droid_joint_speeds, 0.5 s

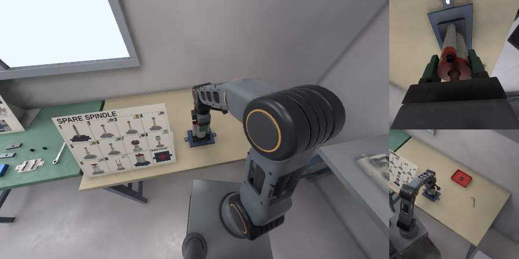R joints -26 12 113 0 55 -80, 415 175 124, 0 -1 -100, -96 -29 1, 56. Torso joints 465. Base. Head 5 54. Camera 13 173 633, 58 5 -81, 9 -100 0

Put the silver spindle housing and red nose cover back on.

[0.00, 0.02, 0.01, 0.00, -0.03, 0.00, 0.26, 0.000, 0.000, 0.000, 0.000, 0.00, 0.00]
